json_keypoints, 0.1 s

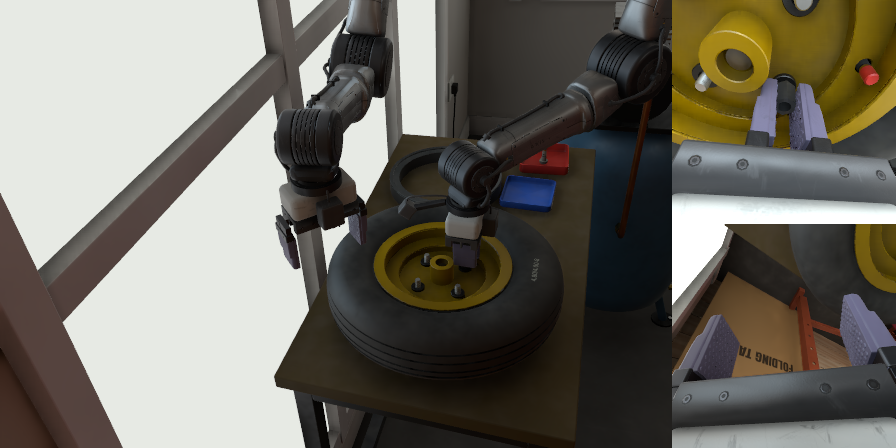R 523 -220 265, 0 0 -100, -70 71 0, 94. L 322 -49 113, 0 0 -100, -100 4 0, 16. Camera 1198 94 837, -74 -32 -59, -33 94 -10
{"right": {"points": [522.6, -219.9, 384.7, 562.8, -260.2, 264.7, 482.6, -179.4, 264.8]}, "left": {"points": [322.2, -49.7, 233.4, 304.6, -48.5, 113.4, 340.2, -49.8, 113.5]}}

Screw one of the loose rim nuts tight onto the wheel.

{"right": {"points": [522.5, -219.9, 384.6, 562.5, -260.3, 264.6, 482.3, -179.6, 264.7]}, "left": {"points": [322.1, -49.4, 234.4, 312.9, -45.5, 114.4, 330.9, -54.3, 114.4]}}
